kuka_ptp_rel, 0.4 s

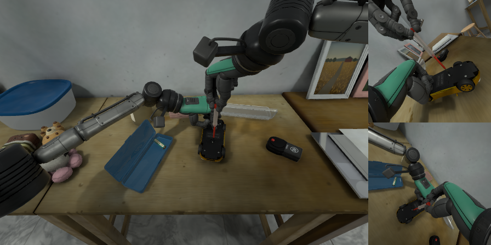R joints 128 42 -97 111 79 -65 47, 552 -43 183, 2 -3 -100, 89 46 0, 3, tips 15 38 124, 23 56 125, 6 57 125, -10 43 56, -22 42 51. L joints 80 27 -65 74 117 -50 -63, 614 -48 51, 7 -47 -88, -8 88 -47, 0, tips 21 -44 80, 17 -50 125, 6 -44 74, -10 -40 66, -22 -38 60. Torso joints 122. Base. Head 5 25. Camera 222 7 418, 74 7 -67, 8 -100 -2

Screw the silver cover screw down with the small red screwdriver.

R: PTP_REL {A1 -12.37, A2 -0.36, A3 12.12, A4 -13.42, A5 26.18, A6 -1.73, A7 -61.24}
R: GRIP(0.0)
R: SET_middle({middle_x 0.2, middle_y -1.3, middle_z -0.8})
L: PTP_REL {A1 -0.01, A2 -0.14, A3 -0.01, A4 -0.26, A5 0.05, A6 -0.06, A7 -0.12}
